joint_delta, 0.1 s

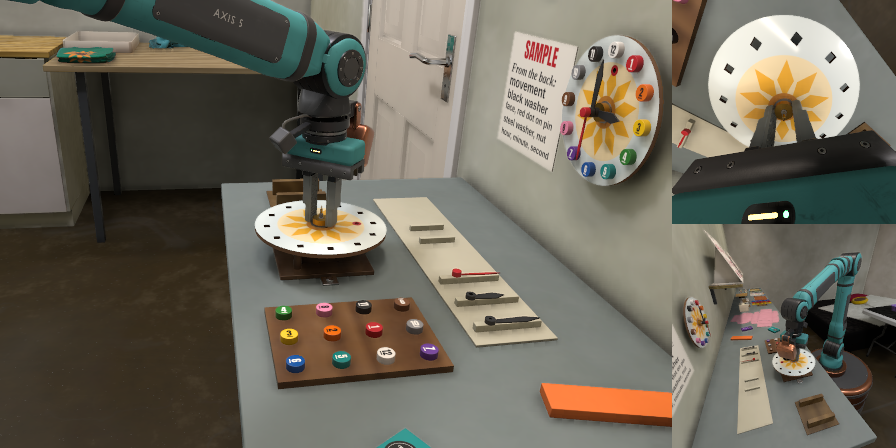R joints -28 -5 114 0 70 -18, 533 246 65, 0 0 -100, -71 70 0, 24. Base. Camera 288 -531 414, 30 86 -41, 95 -31 5

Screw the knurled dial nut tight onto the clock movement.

R502500501504499906490 B500500500
